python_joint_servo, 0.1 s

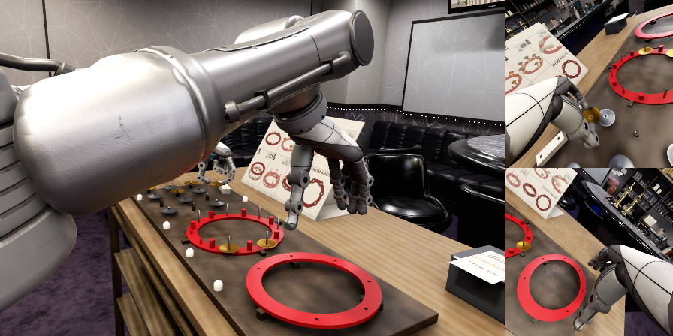R joints 59 89 -40 99 -91 69 -163, 602 -384 192, 0 0 -100, 99 17 0, 104, tips 9 -10 133, 25 112 135, 7 113 135, -11 113 131. L joints 84 68 -84 117 73 -44 48, 653 159 79, -7 -12 -99, -86 51 0, 18, tips 16 -27 122, 17 -74 124, 7 -48 68, -11 -46 60. Torso joints 586. Camera 283 -794 376, 44 87 -24, 89 -45 3
right.servo_j([1.034, 1.552, -0.696, 1.723, -1.590, 1.198, -2.836])
right.gripper.move(0.104)
right.move_thumb(0.009, -0.010, 0.133)
right.move_index(0.025, 0.112, 0.135)
right.move_middle(0.007, 0.113, 0.135)
right.move_ring(-0.011, 0.113, 0.131)
left.servo_j([1.458, 1.195, -1.468, 2.039, 1.269, -0.759, 0.837])
left.gripper.move(0.018)
left.move_thumb(0.016, -0.027, 0.122)
left.move_index(0.017, -0.074, 0.124)
left.move_middle(0.007, -0.048, 0.068)
left.move_ring(-0.011, -0.046, 0.060)
torso.move(0.586)

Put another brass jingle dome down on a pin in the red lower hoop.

right.servo_j([1.033, 1.552, -0.696, 1.723, -1.589, 1.197, -2.836])
left.servo_j([1.478, 1.073, -1.453, 1.987, 1.221, -0.807, 0.921])
left.gripper.move(0.003)
left.move_thumb(0.017, -0.033, 0.120)
left.move_index(0.018, -0.067, 0.122)
left.move_ring(-0.011, -0.045, 0.061)
